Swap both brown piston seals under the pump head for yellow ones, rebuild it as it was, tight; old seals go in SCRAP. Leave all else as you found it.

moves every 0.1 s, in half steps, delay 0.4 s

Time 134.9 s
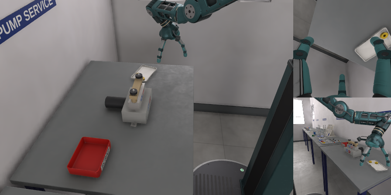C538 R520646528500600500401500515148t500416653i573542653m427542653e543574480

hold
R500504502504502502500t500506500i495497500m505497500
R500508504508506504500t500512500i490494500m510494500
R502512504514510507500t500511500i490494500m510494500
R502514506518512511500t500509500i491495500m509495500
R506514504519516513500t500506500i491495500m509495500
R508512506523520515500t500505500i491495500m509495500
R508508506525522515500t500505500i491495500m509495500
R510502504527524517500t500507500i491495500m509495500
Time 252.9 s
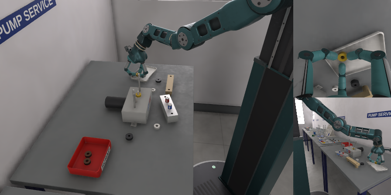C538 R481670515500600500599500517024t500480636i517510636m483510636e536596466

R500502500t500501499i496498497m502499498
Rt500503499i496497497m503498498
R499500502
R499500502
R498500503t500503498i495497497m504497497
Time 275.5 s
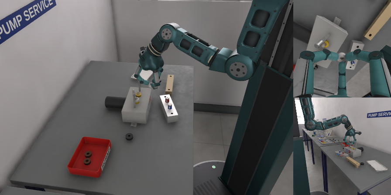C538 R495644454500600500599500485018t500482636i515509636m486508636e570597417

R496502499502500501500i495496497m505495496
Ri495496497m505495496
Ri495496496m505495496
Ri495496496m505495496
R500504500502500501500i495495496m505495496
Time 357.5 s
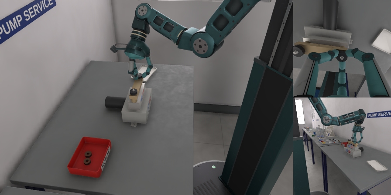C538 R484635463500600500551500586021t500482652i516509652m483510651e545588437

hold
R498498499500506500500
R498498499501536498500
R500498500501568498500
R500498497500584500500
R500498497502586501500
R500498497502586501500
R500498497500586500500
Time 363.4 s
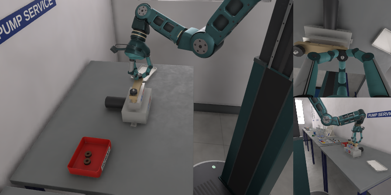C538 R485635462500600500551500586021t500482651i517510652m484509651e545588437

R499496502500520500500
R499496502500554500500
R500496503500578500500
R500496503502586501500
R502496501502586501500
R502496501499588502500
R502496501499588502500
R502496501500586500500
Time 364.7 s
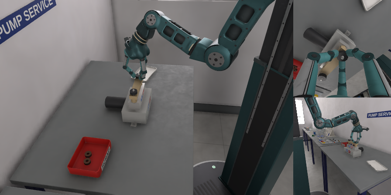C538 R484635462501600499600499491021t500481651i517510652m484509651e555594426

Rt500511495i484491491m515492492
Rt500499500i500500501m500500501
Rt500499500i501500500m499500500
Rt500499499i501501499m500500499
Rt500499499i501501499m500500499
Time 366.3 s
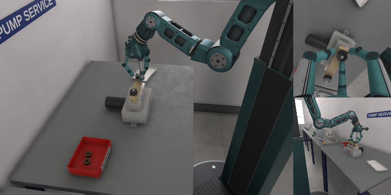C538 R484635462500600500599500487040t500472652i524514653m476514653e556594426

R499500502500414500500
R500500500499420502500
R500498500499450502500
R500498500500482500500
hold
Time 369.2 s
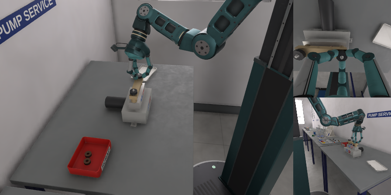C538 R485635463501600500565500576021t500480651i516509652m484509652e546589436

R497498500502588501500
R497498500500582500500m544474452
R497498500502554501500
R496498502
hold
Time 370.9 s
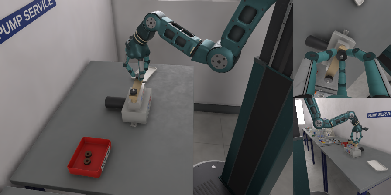C538 R485635462500600500597500476029t500476652i518511652m481511652e556594425

R501500498498442499500
R502500501500414500500
R500500503500404500500
R499500502500424500500
R499500502499462502500
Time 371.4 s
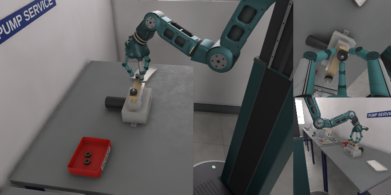C538 R484635462500600500598500482040t500473652i524514652m476514652e556594425

hold
R501498498500500500500
hold
R500500500
Rt500504500i496498500m504497500
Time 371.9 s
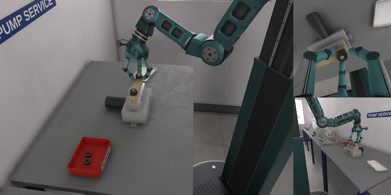C538 R484635463500600500589500546039t500473652i524514652m476514652e552592431

hold
Rt500504500i496498500m504497500
Rt500504500i496498500m505497500
Rt500504500i496498500
Rt500504500i496498500m500500499
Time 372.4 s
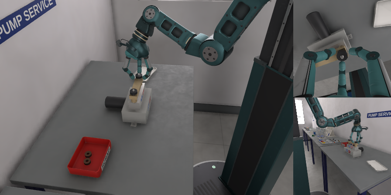C538 R485635462500600500589500546037t500474652i524514652m477513653e551592432

Rt500499500i496498500m500500499
Rt500509496i489494495m513492494
Rt500525486i471483479m533481478
Rt500532480i463479469m540477468
Rm538478469
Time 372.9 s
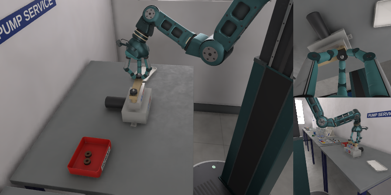C538 R484635462500600500589500546027t500479653i518510653m480511653e551592432

Rt500532479i462478466m539477466
Rt500535476i458476460m542476460
Rt500538472i456474454m545474454
Rt500539470i454474450m546473451
hold
R500498503500520500500
R500498503500558500500
R500498503500586500500
R503498502500598500500
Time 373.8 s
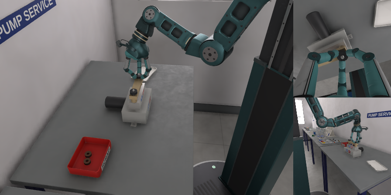C538 R484635462500600500589500545021t500482651i517510652m484509651e552592431

R504498498499580502500t500536473m548473450
R502498494500544503500i457476453m549472449
R502498491
R502498491500508500500i459477454
R500498490
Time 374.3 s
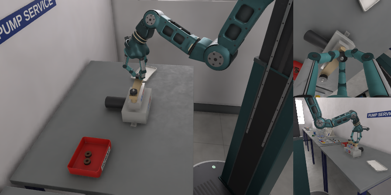C538 R484635463501600500599499488020t500484650i514508651m480511652e555594427

hold
Rt500520489i474486481m532482480
Rt500499500i499500500m501500500
Ri501500500m499500500
R502500491t500499500
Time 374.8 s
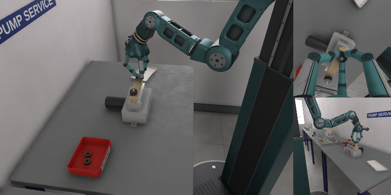C538 R484635464500600500598500479020t500484650i513508651m480512652e556594426

Rt500499500i499500499m499500500
Rt500498500i499500499m498501500
Rt500489500i508505499m494504499
Rt500480501i516509499m490506499
Rt500484502i517510500m491505500
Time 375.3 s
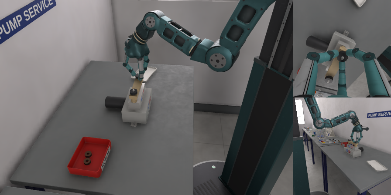C538 R484635463500600500597500477027t500481650i518510652m478513653e556594425

Rt500492501i509505501
hold
hold
hold
hold
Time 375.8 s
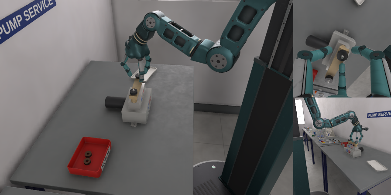C538 R484635462500600500597500477058t500462652i533519652m469518653e556594425

R500492500
R500480500
R503468500
R507464498
R518454493
R531442486
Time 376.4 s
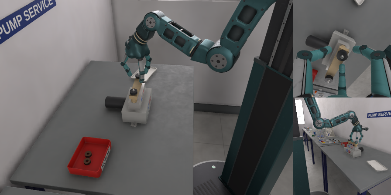C538 R484634462500600500597500476060t500462652i534519652m468519653e556594425

R542436482
R547436478
R542444482
R531460486
R519478492
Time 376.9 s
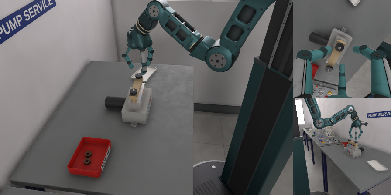C538 R488623461499600500597501476060t500462652i534519652m467519653e556594425

hold
R500498500
hold
hold
hold
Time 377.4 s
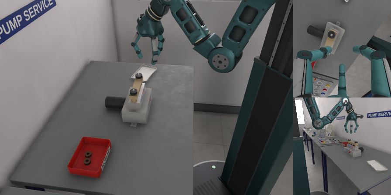C538 R497610457499600500597501476060t500462652i534519652m467519653e558595425

hold
hold
hold
hold
hold
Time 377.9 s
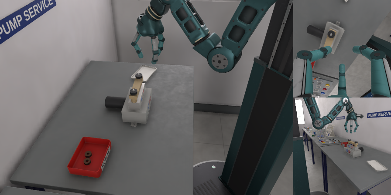C538 R498610457500600500597500476060t500462652i534519652m467519653e557595425

hold
hold
hold
hold
hold
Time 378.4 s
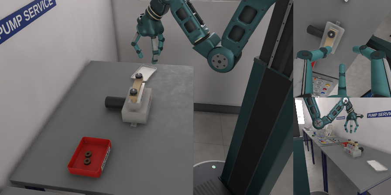C538 R497610457500600500597500476060t500462652i534519652m467519653e557595425

done
